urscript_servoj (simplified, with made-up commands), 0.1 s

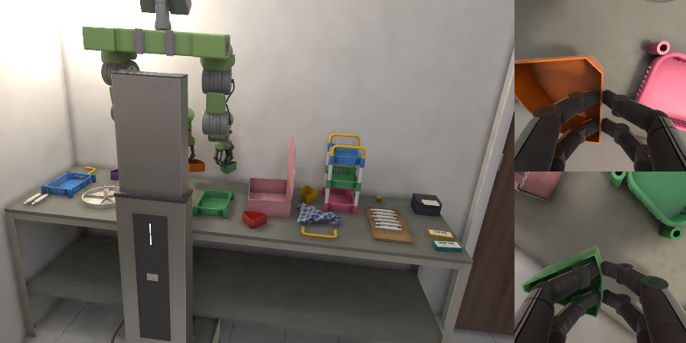R joints -6 -8 60 42 143 114 15, 520 -148 905, 1 0 -100, -70 72 0, 0, tips 18 -6 146, 18 7 146, -18 7 146, -18 -7 146. L joints -17 8 31 60 43 -123 -13, 528 60 904, 0 0 -100, -29 96 0, 0, tips 18 7 146, 18 -6 146, -18 -6 146, -18 7 146. Torso joints 831. Base. Camera -1472 -528 1635, 93 9 -35, 12 -99 5
right: servoj([-0.1122, -0.1395, 1.0406, 0.7336, 2.4891, 1.9862, 0.2600])
right: rq_move(255)
right: set_thumb([0.018, -0.006, 0.146])
right: set_index([0.018, 0.007, 0.146])
right: set_middle([-0.018, 0.007, 0.146])
right: set_ring([-0.018, -0.007, 0.146])
left: servoj([-0.2977, 0.1427, 0.5455, 1.0446, 0.7470, -2.1451, -0.2326])
left: rq_move(255)
left: set_thumb([0.018, 0.007, 0.146])
left: set_index([0.018, -0.006, 0.146])
left: set_middle([-0.018, -0.006, 0.146])
left: set_ring([-0.018, 0.007, 0.146])
set_torso([0.831])
set_base([0.000, 0.000, 0.0000])

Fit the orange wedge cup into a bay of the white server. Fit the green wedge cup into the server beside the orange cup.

right: servoj([-0.1482, -0.2647, 1.1396, 0.7588, 2.4838, 2.0018, -0.1307])
right: set_thumb([0.018, 0.010, 0.137])
right: set_index([0.018, -0.016, 0.133])
right: set_middle([-0.018, -0.015, 0.133])
right: set_ring([-0.018, 0.015, 0.133])
left: servoj([-0.3010, 0.1278, 0.5270, 1.0934, 0.7652, -2.1751, -0.6299])
left: set_thumb([0.018, -0.009, 0.138])
left: set_index([0.018, 0.017, 0.133])
left: set_middle([-0.018, 0.018, 0.133])
left: set_ring([-0.018, -0.017, 0.133])
set_base([0.000, 0.000, -0.0001])
